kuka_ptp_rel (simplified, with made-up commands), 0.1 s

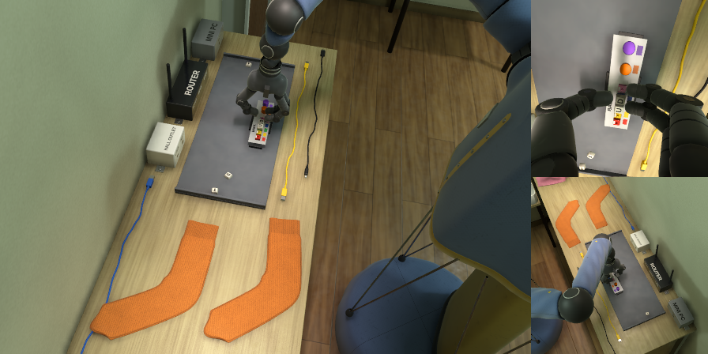R joints 112 22 -122 111 -61 8 -26, 716 -54 50, 6 0 -100, -93 -37 -6, 18, tips 0 -21 158, 15 19 159, -15 20 160. Torso joints 563. Camera 314 925 1098, 22 -58 -79, -89 -44 8

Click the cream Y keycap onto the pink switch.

PTP_REL {A1 0.59, A2 1.88, A3 -0.93, A4 1.04, A5 0.94, A6 -3.32, A7 -0.21}
GRIP(18.3)
